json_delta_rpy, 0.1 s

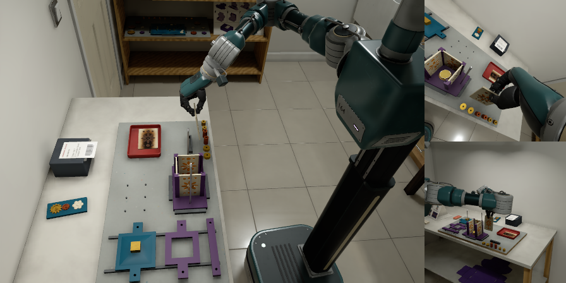R 464 -250 227, -11 2 -99, 99 -10 -11, 0, tips 15 39 124, 24 52 126, 6 53 125, -10 41 57, -22 41 52. Base. Camera 609 552 916, -18 -68 -71, -98 20 6

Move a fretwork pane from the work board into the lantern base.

{"arm": {"position": {"x": 1.5, "y": 21.2, "z": 6.6}, "rotation": {"roll": 0.1, "pitch": 3.4, "yaw": 0.0}, "ring": {"ring_x": -0.3, "ring_y": 1.2, "ring_z": -0.6}}}
